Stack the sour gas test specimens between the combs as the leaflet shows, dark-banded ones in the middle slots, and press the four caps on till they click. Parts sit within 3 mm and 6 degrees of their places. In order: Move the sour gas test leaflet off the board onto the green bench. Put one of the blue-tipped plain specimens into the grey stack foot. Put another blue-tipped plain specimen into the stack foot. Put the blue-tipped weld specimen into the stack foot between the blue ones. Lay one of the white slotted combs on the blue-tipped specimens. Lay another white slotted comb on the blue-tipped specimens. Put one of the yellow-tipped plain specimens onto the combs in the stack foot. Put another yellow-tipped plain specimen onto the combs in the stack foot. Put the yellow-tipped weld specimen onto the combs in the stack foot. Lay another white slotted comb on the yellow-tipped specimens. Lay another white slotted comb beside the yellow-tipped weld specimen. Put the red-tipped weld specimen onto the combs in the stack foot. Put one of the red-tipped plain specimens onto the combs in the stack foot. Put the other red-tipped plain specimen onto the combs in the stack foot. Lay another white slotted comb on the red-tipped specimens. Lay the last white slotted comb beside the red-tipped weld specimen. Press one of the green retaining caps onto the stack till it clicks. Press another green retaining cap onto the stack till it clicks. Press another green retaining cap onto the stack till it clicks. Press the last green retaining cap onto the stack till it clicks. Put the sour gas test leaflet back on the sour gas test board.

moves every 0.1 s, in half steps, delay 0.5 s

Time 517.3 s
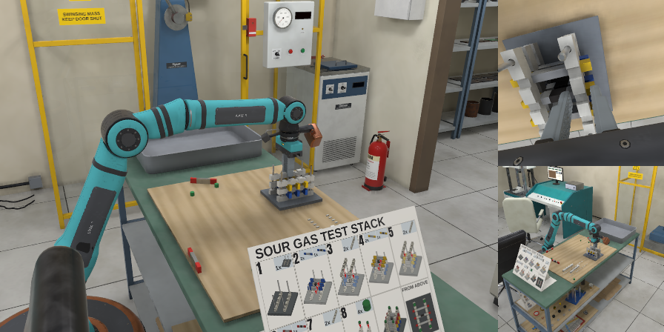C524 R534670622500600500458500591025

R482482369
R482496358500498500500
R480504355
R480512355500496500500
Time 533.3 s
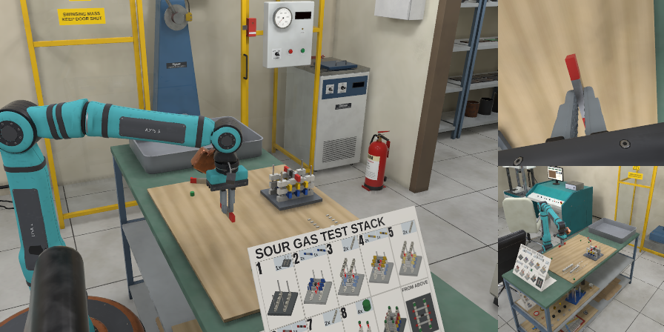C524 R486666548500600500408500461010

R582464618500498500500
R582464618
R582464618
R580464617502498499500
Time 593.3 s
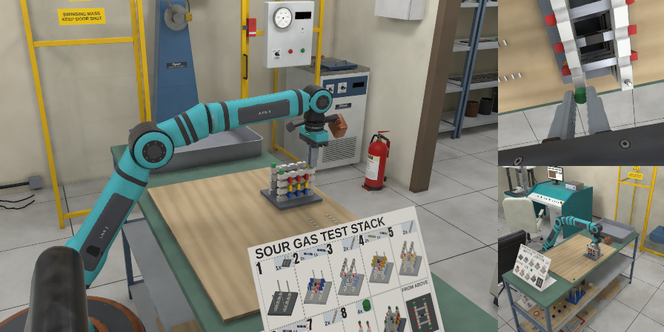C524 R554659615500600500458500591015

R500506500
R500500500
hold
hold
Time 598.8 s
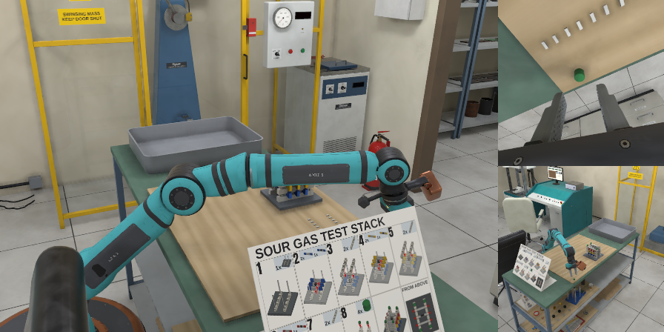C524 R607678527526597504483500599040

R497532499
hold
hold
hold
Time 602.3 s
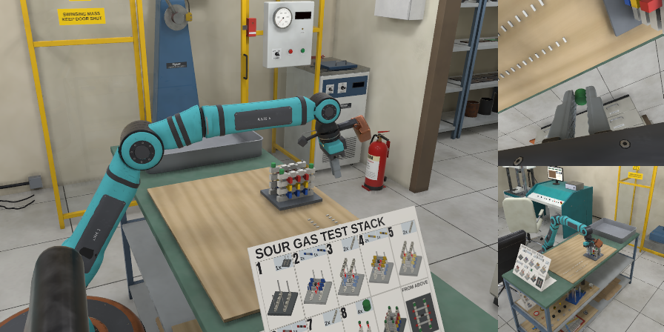C524 R570656591526597504484501599015

R445506586
R463518557
R480522532
R489518514
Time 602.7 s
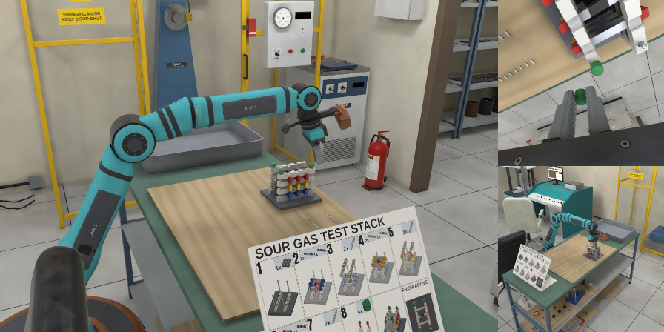C524 R558653611526597504484501599015

hold
hold
hold
hold
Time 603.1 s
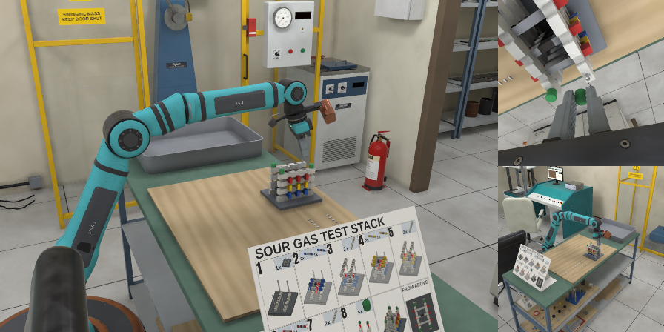C524 R549654626526597504484501599015

hold
hold
R496496497
hold
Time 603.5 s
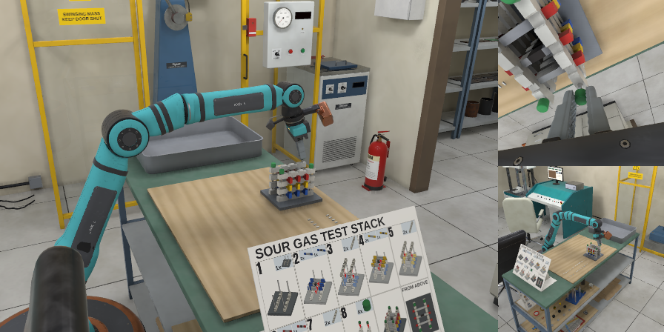C524 R548656628526597504484500599015

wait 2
R496500497500498500500
R496504497
R496506497
R497508499
R497510499
R497510499
R497512499
R497510499
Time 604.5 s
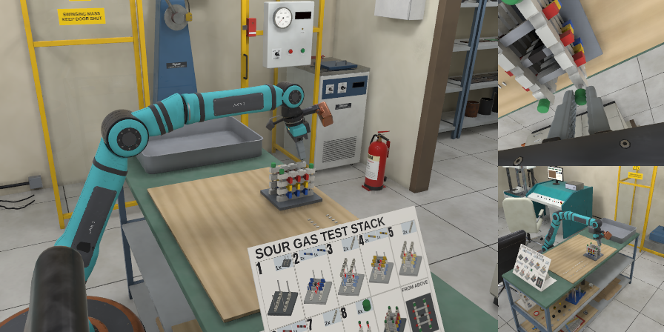C524 R547657628525597504483500599015

R497510499
R497510499
hold
R497506499
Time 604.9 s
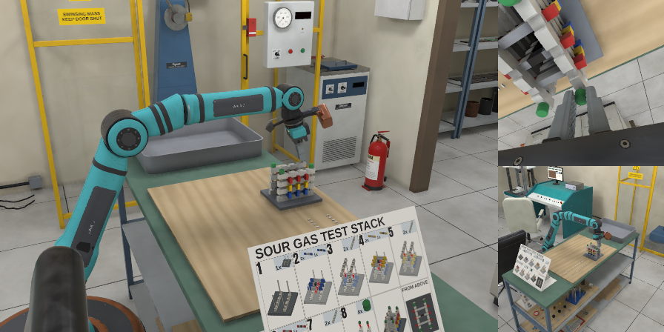C524 R547659628525597504483500598015

R497502499
R496496497
hold
hold
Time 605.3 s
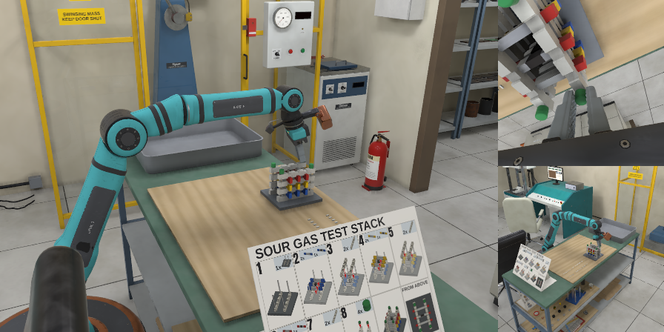C524 R547660628526596505483500598015

hold
R496496497500500500512
hold
hold
hold
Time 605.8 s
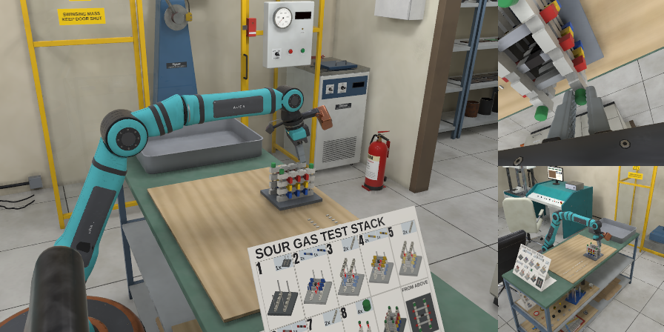C524 R547660628526597505483500598015

R497486499
R497464499
R498440490
R498424472498500501500
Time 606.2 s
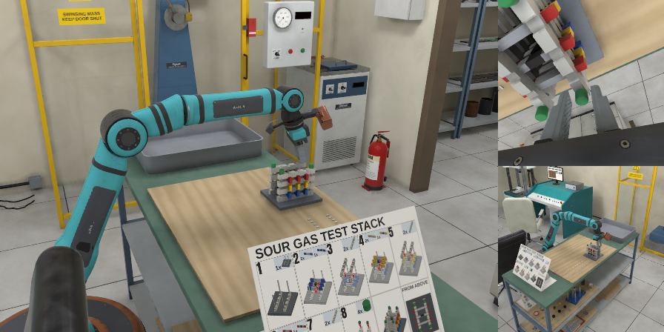C524 R547660628526597505483500598027

R498428444496498500508
R497440409491498500500
R495456381487496502500
R493466359485496501500
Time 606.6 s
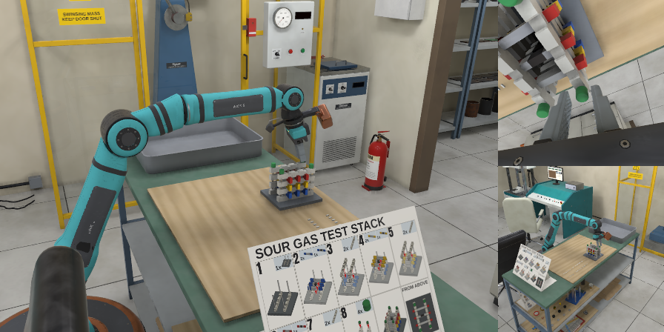C524 R547657628525597504483500598027

R495472350485496501500
R495474345485496501500
R494474343483494501500
R494474342483494501500
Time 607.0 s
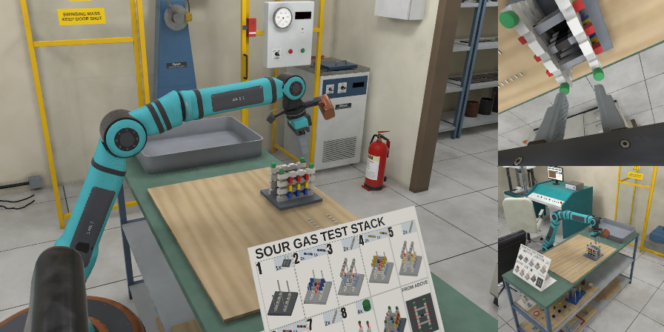C524 R547647619525597502482503598035

R494474342483494501500
R493474340483496501500
R495474341483496501500
R495474341483496501500
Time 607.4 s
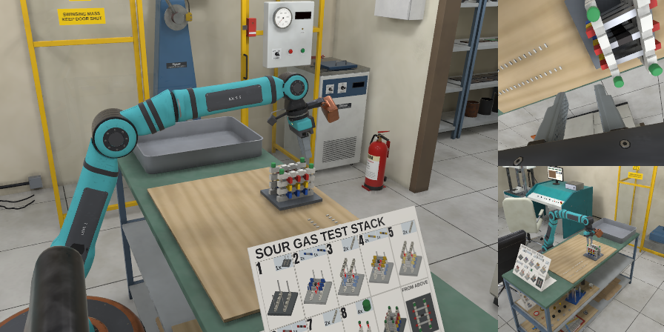C524 R547643596525597495479510597035

R495472341483496501500
R494472342484496503500
R494474342484496503500
R495474341484494503500
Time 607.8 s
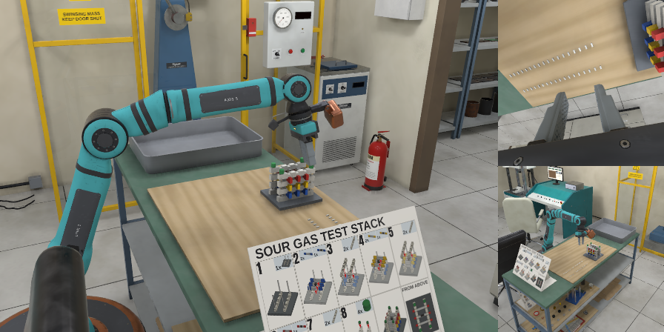C524 R547639571524596488476518595035

R495474341483494501500
R495474341483494501500
R494474342483496501500
R494474342482496504500
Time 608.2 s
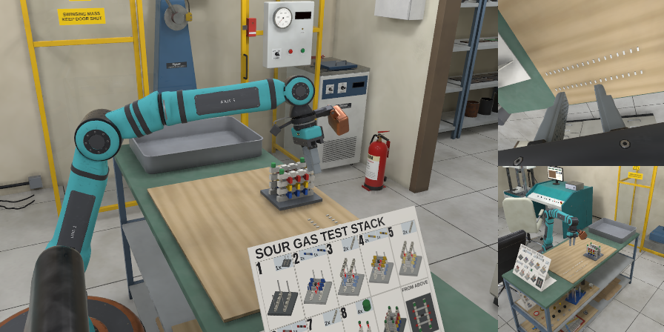C524 R547636546523595480474526593035

R495474341482496504500
R495474341482496504500
R495474341484496503500
R494472342484496503500
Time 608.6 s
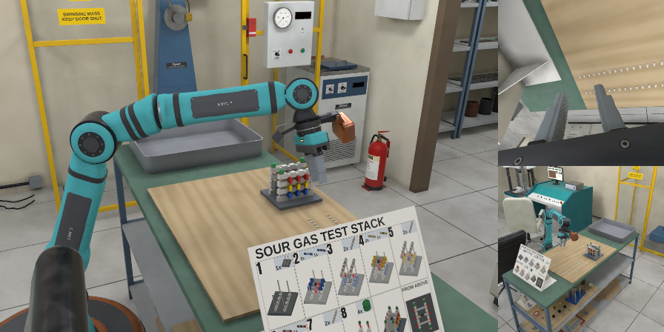C524 R546632522523594473470533590035

R494472343484496503500
R494474348484496503500
R496480365486496502500
R497488395487496502500
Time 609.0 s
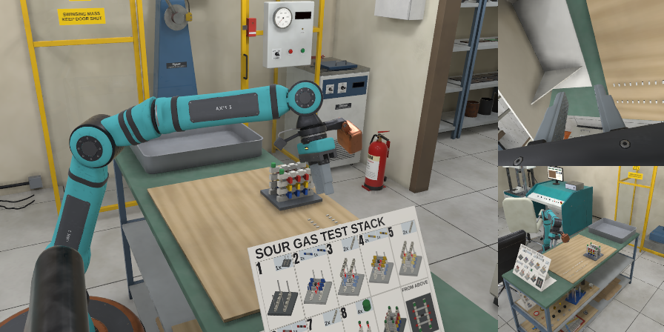C524 R546629497522591465468540586035

R496494431
R498500463
hold
hold
